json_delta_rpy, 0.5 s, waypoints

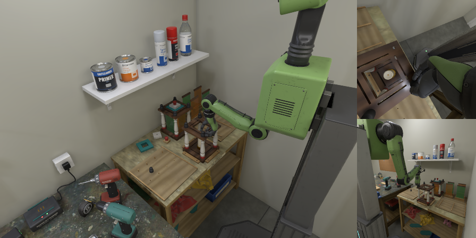R 449 -178 237, 55 16 -82, -79 -22 -57, 21, tips 17 29 124, 24 64 125, 6 67 125, -10 41 61. Base. Camera -13 730 1067, 47 -66 -58, -84 -55 -5

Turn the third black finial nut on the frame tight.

{"arm": {"position": {"x": 0.9, "y": 3.4, "z": -2.0}, "rotation": {"roll": 0.2, "pitch": 0.1, "yaw": 0.4}, "grip": 0.30, "thumb": {"thumb_x": -0.1, "thumb_y": -4.9, "thumb_z": 0.3}, "index": {"index_x": 0.1, "index_y": 5.2, "index_z": 0.0}, "middle": {"middle_x": 0.3, "middle_y": 4.6, "middle_z": 0.3}, "ring": {"ring_x": 0.0, "ring_y": 0.0, "ring_z": 0.2}}, "base": {"forward": 0.1, "left": 0.0, "turn_left": 0.0}}
